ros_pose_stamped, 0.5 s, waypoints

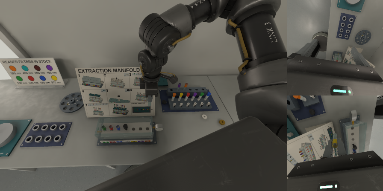R 402 -168 212, 0 0 -100, -94 34 0, 15. L 421 420 380, -1 0 -100, 92 -39 0, 110. Base. Head -21 52. Camera 121 -27 627, 57 -22 -79, -36 -93 0
right_pose: {position: {x: 0.4021, y: -0.1679, z: 0.2121}, orientation: {x: 0.575, y: -0.818, z: 0.002, w: 0.000}}
right_gripper: {position: 0.0155}
left_pose: {position: {x: 0.4207, y: 0.4196, z: 0.3804}, orientation: {x: -0.833, y: -0.553, z: 0.003, w: 0.000}}
left_gripper: {position: 0.1100}
base: {forward: 0.0000, left: 0.0000, turn_left: 0.000}
head: {pan: -0.370, tilt: 0.907}

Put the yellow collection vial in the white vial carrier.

right_pose: {position: {x: 0.3457, y: -0.0637, z: 0.2063}, orientation: {x: 0.576, y: -0.818, z: 0.000, w: 0.000}}
right_gripper: {position: 0.0115}
left_pose: {position: {x: 0.4204, y: 0.4197, z: 0.3803}, orientation: {x: -0.833, y: -0.553, z: 0.003, w: 0.000}}
head: {pan: -0.369, tilt: 0.906}
